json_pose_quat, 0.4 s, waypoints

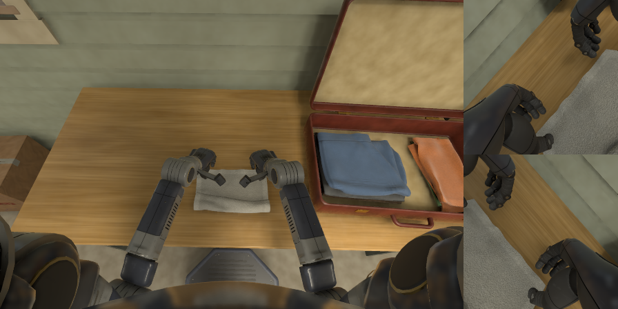R 435 -84 854, 1 0 -100, 95 31 1, 33, tips 15 23 124, 21 71 125, 4 71 125, -12 71 122, -28 73 109. L 438 92 856, 1 0 -100, -95 30 -1, 34, tips 15 -22 124, 21 -71 125, 4 -71 125, -13 -72 122, -28 -74 109. Base. Head 1 60. Camera 99 1 1560, 50 1 -87, 2 -100 0
{"right": {"position": [0.435, -0.084, 0.854], "rotation": [0.004, 0.586, 0.810, 0.003], "gripper": 0.033, "thumb": [0.015, 0.023, 0.124], "index": [0.021, 0.071, 0.125], "middle": [0.004, 0.071, 0.125], "ring": [-0.012, 0.071, 0.122], "little": [-0.028, 0.073, 0.109]}, "left": {"position": [0.438, 0.092, 0.856], "rotation": [0.003, -0.592, 0.806, -0.006], "gripper": 0.034, "thumb": [0.015, -0.022, 0.124], "index": [0.021, -0.071, 0.125], "middle": [0.004, -0.071, 0.125], "ring": [-0.013, -0.072, 0.122], "little": [-0.028, -0.074, 0.109]}, "base": [0.000, 0.000, 0.000], "head": [0.018, 1.048]}

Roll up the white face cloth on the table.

{"right": {"position": [0.407, -0.085, 0.868], "rotation": [0.009, 0.586, 0.810, 0.007], "gripper": 0.038, "thumb": [0.015, 0.020, 0.124], "index": [0.021, 0.074, 0.125], "middle": [0.004, 0.074, 0.125], "ring": [-0.012, 0.074, 0.122], "little": [-0.028, 0.076, 0.109]}, "left": {"position": [0.412, 0.090, 0.869], "rotation": [0.011, -0.592, 0.806, -0.006], "gripper": 0.042, "thumb": [0.015, -0.019, 0.124], "index": [0.021, -0.074, 0.125], "middle": [0.004, -0.075, 0.125], "ring": [-0.013, -0.075, 0.122], "little": [-0.028, -0.077, 0.109]}, "head": [0.020, 1.046]}
